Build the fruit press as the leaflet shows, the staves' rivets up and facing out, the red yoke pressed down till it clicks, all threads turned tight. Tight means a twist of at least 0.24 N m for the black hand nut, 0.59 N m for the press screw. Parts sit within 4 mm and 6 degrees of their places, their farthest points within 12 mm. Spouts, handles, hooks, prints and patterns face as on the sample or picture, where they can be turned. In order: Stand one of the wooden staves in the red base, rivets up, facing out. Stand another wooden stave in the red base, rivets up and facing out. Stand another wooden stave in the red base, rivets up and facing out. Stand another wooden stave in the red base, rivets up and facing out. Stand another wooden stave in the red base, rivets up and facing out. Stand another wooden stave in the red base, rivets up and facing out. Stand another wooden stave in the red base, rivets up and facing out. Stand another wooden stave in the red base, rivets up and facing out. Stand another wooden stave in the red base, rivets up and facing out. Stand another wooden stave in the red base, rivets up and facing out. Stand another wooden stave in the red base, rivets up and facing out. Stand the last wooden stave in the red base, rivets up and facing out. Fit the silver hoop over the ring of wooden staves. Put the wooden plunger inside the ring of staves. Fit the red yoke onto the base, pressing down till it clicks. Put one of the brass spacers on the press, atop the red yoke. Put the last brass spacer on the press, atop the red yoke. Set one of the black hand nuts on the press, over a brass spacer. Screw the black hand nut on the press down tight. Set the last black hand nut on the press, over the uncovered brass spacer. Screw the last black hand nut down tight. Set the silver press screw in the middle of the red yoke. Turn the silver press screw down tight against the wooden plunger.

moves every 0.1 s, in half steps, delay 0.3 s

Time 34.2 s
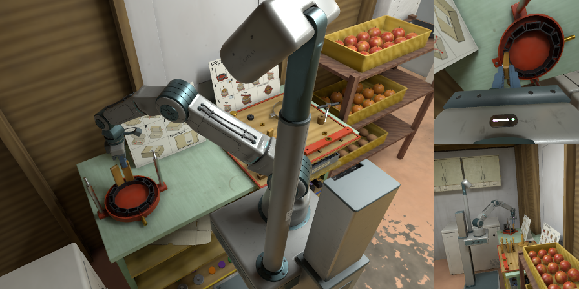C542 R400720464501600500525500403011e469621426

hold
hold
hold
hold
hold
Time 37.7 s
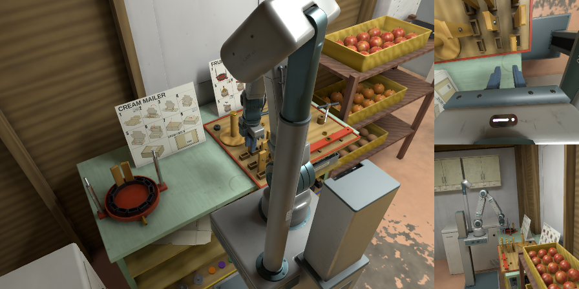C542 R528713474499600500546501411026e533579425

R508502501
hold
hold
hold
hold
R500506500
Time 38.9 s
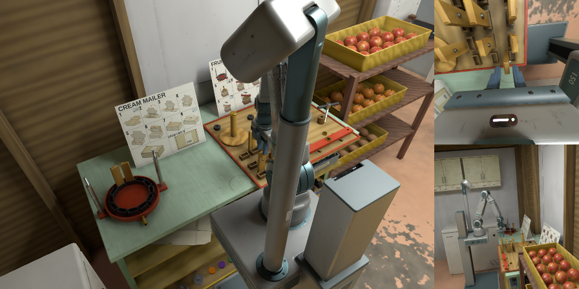C542 R538719474500600501547501412026e536581432

hold
hold
R500500500500500500474
hold
hold
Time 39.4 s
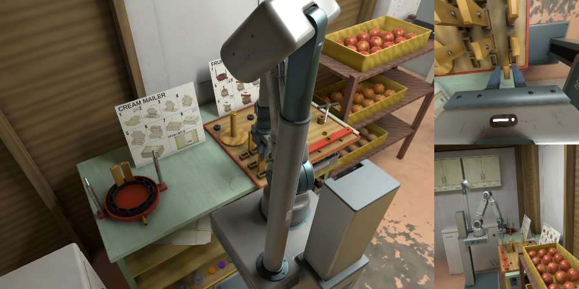C542 R538723474500600501547501412026e536583438

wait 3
R500492500
R500480500
R494454498500502500500
R485434494500506500500
R461424484500518500500
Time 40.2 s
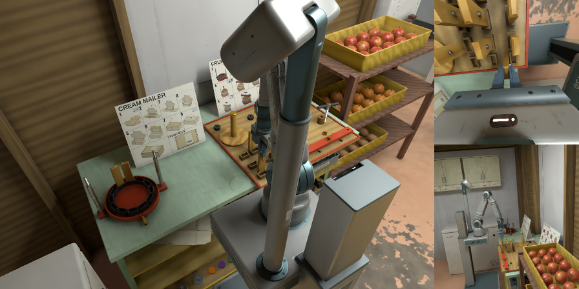C542 R538722474500600501547500412011e536583437

R436430476498530499500
R409444469498542499500
R389456464500550500500
R379462462500554500500
R377464463499556502500
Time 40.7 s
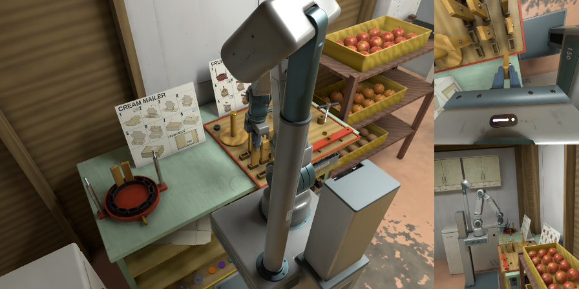C542 R528705471500600501533500406011e537577419

R378466466499558502500
R376464469499558502500
R374464470499558502500
R373464472499558502500
R374464475500556500500e448510500
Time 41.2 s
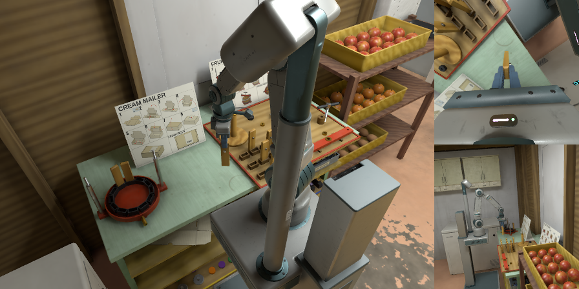C542 R493694461500600501480501402011e534576410

R373464477500556500500
R371464478499556502500
R371464482499558502500
R372468485499558502500
R372472485500558500500
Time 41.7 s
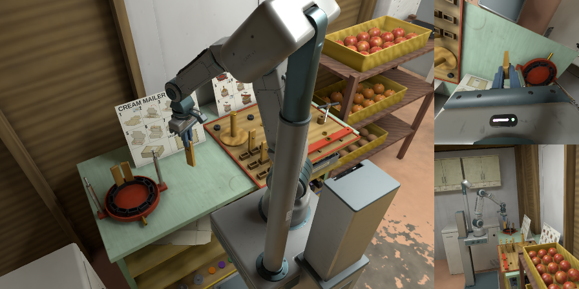C542 R460685454501600501435501424011e521578410

R372484487500556500500
R370496490501556503500
R369510494501558503500
R366518495501558503500
R367524498499556502500e392586499
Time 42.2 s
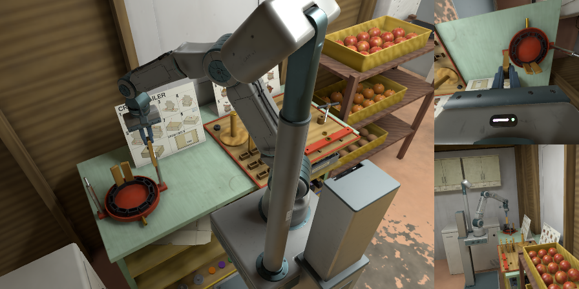C542 R427679450501600500406501466011e499588412

R371528499499554502500e395598503
R387540502502548501500
R412558505502540501500
R445586503501526503500
R472606504499512502500
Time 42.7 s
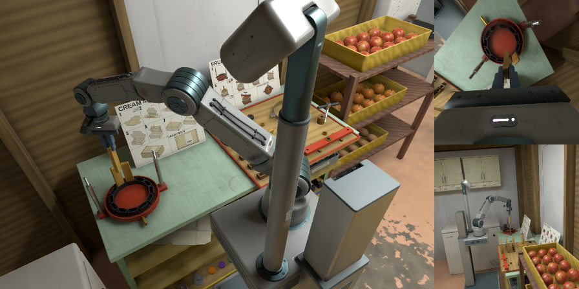C542 R396685449501600500400501510011e477605412

R490604503499504502500
R498588504
R501558503
R503530503
R501510503
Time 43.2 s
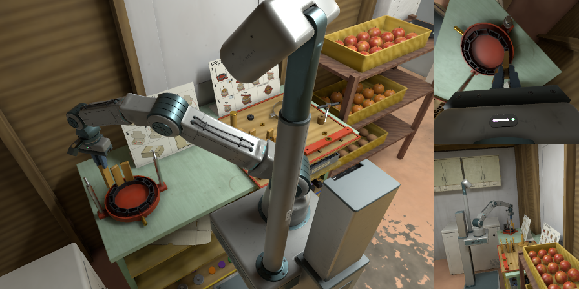C542 R385710449500600500403500526011e463626415

R502502501
hold
hold
hold
hold
hold
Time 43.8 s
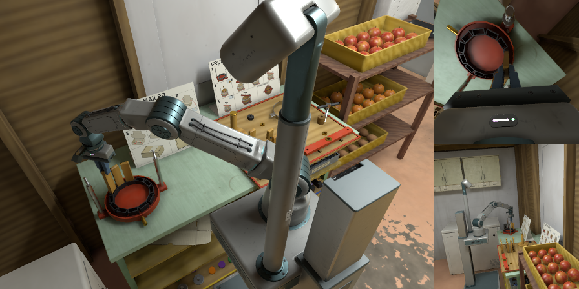C542 R386714449500600500403500526011e462627415

hold
R502500501
R502504501
R500508500
R500510500
R500512500
R502512501
R500512500
R500510500
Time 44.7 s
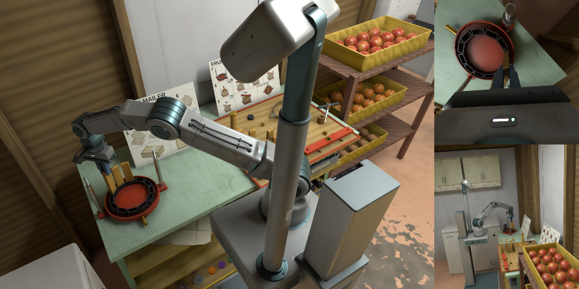C542 R386716449500600500403500526011e462628415

R500510500
R500510500
R500510500
R500508500
hold
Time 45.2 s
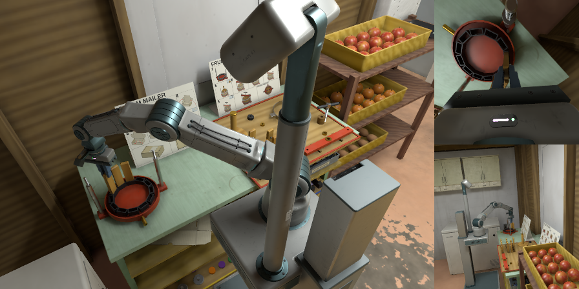C542 R386719449500600500403500526011e461629415

R502500501500500500515
hold
hold
R500500500
hold
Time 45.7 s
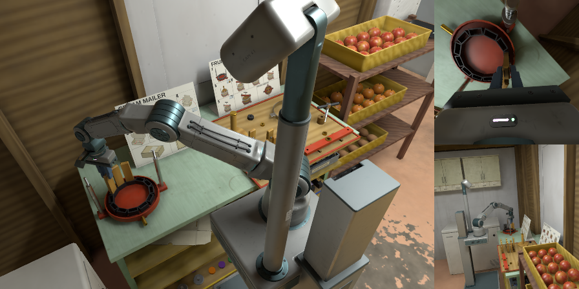C542 R386720449500600500403500526026e461630415

hold
hold
R500492500
R502480501
R509458504500502500500
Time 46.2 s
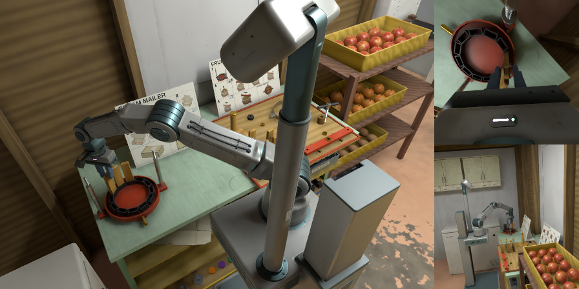C542 R386720449500600500403500526026e461630415

R522438509500504500500
R548430520500506500500
R574432530500510500500
R596442539500514500500
R609454544500516500500
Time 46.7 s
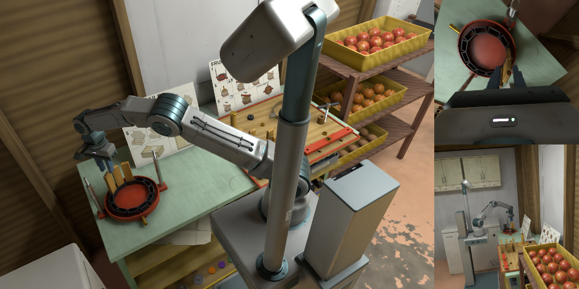C542 R390709451500600500404500528026e466621415

R617462547501516498500
R619466548501516498500
R620476549498518499500
R620488549498518499500
R620504549501518498500
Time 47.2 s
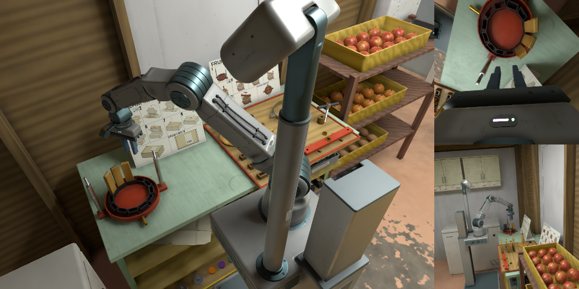C542 R418697463500600501409499541026e483600416

R620516549501518498500
R620522549500518500500
R622524551500516500500
R622524550501516498500
R620524549501518498500
